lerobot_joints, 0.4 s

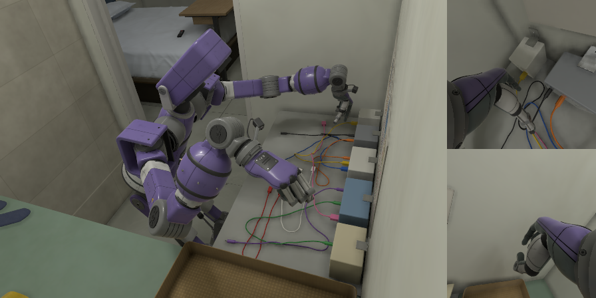R joints 114 51 -35 96 38 -97 45, 607 -368 447, 46 -6 -89, 78 -45 43, 10, tips 17 29 107, 18 65 108, 7 43 74, -10 41 66. L joints 95 46 -42 58 46 -99 66, 596 439 105, -14 -36 -92, -34 -86 39, 57, tips 15 5 124, 15 -91 126, 6 -44 74, -10 -40 66. Torso joints 399. Base. Camera 724 -865 1015, -39 68 -62, 91 38 -15
{"right_j1.pos": 114.0, "right_j2.pos": 51.3, "right_j3.pos": -34.9, "right_j4.pos": 95.7, "right_j5.pos": 37.9, "right_j6.pos": -96.6, "right_j7.pos": 45.1, "right_grip.pos": 11, "right_thumb_x.pos": 17.5, "right_thumb_y.pos": 28.9, "right_thumb_z.pos": 106.7, "right_index_x.pos": 17.5, "right_index_y.pos": 64.9, "right_index_z.pos": 107.6, "right_middle_x.pos": 6.6, "right_middle_y.pos": 43.3, "right_middle_z.pos": 74.4, "right_ring_x.pos": -10.3, "right_ring_y.pos": 40.6, "right_ring_z.pos": 65.7, "left_j1.pos": 94.5, "left_j2.pos": 46.0, "left_j3.pos": -41.8, "left_j4.pos": 57.9, "left_j5.pos": 45.7, "left_j6.pos": -99.3, "left_j7.pos": 66.1, "left_grip.pos": 59, "left_thumb_x.pos": 14.7, "left_thumb_y.pos": 4.6, "left_thumb_z.pos": 124.0, "left_index_x.pos": 14.6, "left_index_y.pos": -91.3, "left_index_z.pos": 126.3, "left_middle_x.pos": 6.3, "left_middle_y.pos": -43.7, "left_middle_z.pos": 74.3, "left_ring_x.pos": -9.8, "left_ring_y.pos": -40.3, "left_ring_z.pos": 65.9, "t1.pos": 399.0, "forward.pos": 0.0, "left.pos": 0.0, "turn_left.pos": 0.0}

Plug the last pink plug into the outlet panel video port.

{"right_j1.pos": 114.0, "right_j2.pos": 51.3, "right_j3.pos": -34.9, "right_j4.pos": 95.7, "right_j5.pos": 37.9, "right_j6.pos": -96.6, "right_j7.pos": 45.1, "right_grip.pos": 11, "right_thumb_x.pos": 17.4, "right_thumb_y.pos": 28.1, "right_thumb_z.pos": 106.3, "right_index_x.pos": 17.4, "right_index_y.pos": 65.5, "right_index_z.pos": 108.1, "right_middle_x.pos": 6.6, "right_middle_y.pos": 43.3, "right_middle_z.pos": 74.6, "right_ring_x.pos": -10.3, "right_ring_y.pos": 40.7, "right_ring_z.pos": 64.9, "left_j1.pos": 94.6, "left_j2.pos": 48.7, "left_j3.pos": -46.5, "left_j4.pos": 62.9, "left_j5.pos": 42.9, "left_j6.pos": -100.7, "left_j7.pos": 53.5, "left_grip.pos": 43, "left_thumb_x.pos": 15.0, "left_thumb_y.pos": -5.8, "left_thumb_z.pos": 124.2, "left_index_x.pos": 15.1, "left_index_y.pos": -76.0, "left_index_z.pos": 125.1, "left_middle_x.pos": 6.2, "left_middle_y.pos": -43.9, "left_middle_z.pos": 73.8, "left_ring_x.pos": -9.8, "left_ring_y.pos": -40.3, "left_ring_z.pos": 66.0, "t1.pos": 398.9, "forward.pos": 0.0, "left.pos": 0.0, "turn_left.pos": 0.0}
